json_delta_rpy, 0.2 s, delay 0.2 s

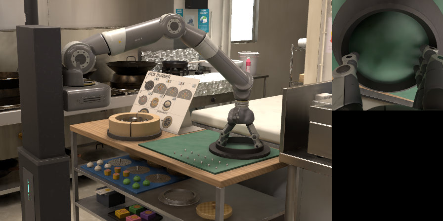R 706 -228 32, 0 0 -100, -46 89 0, 150, tips 0 -83 179, 30 85 180, 0 90 178, -30 85 180. Camera -743 -1750 632, 56 80 -21, 82 -57 1

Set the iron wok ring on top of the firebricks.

{"arm": {"position": {"x": 0.1, "y": -0.2, "z": 4.0}, "grip": 1.00, "thumb": {"thumb_x": 0.0, "thumb_y": -1.1, "thumb_z": -1.3}, "index": {"index_x": 0.0, "index_y": 2.3, "index_z": -1.1}, "ring": {"ring_x": 0.0, "ring_y": 1.0, "ring_z": -0.9}}}
